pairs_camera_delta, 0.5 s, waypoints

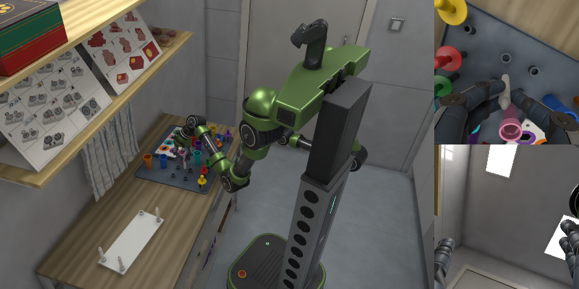R 258 -248 1717, -14 -84 -52, 76 25 -60, 126, tips 0 -75 146, 12 74 147, -12 74 147. L -172 69 1841, -1 78 63, -100 2 -3, 4, tips 0 12 145, 12 -10 147, -12 -9 146. Base. Camera 2122, 1 -78 -63

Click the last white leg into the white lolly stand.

R: position x=+0 y=+0 z=+0 thumb thumb_x=+0 thumb_y=+0 thumb_z=+0 index index_x=+0 index_y=+0 index_z=+0 middle middle_x=+0 middle_y=+0 middle_z=+0 | L: position x=-114 y=+97 z=-128 rotation rx=-0.4 ry=-17.2 rz=-14.4 grip=-4 thumb thumb_x=+0 thumb_y=-2 thumb_z=-1 index index_x=+0 index_y=+3 index_z=-1 middle middle_x=+0 middle_y=+1 middle_z=+0 | base forward=+0 left=+0 turn_left=+0.0
